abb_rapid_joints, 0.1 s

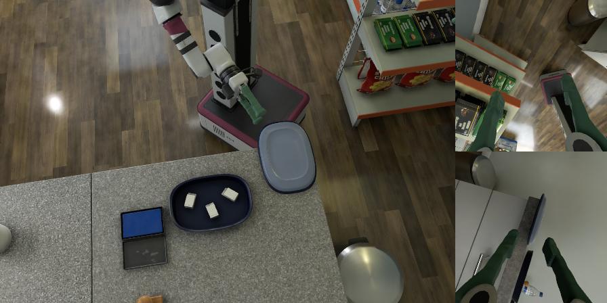R joints -44 17 92 -146 -29 81, 248 -349 12, 92 -34 -19, 18 -7 98, 45. L joints 52 6 63 11 -112 13, 562 213 126, 0 0 -100, 0 -100 0, 100. Torso joints 856. Camera 539 -814 997, -27 30 -91, 80 60 -4
T_ROB_R: MoveAbsJ [-44.0,17.3,92.4,-146.0,-28.7,81.2], vmax, fine, tool0;
T_ROB_R: g_MoveTo 44.7;
T_ROB_L: MoveAbsJ [52.4,6.4,62.5,11.3,-112.5,13.2], vmax, fine, tool0;
T_ROB_L: g_MoveTo 100.0;
Set_torso [855.8];

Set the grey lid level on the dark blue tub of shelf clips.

T_ROB_R: MoveAbsJ [-39.9,18.6,90.8,-141.8,-26.5,77.9], vmax, fine, tool0;
T_ROB_L: MoveAbsJ [52.7,6.3,61.8,11.3,-112.1,13.1], vmax, fine, tool0;
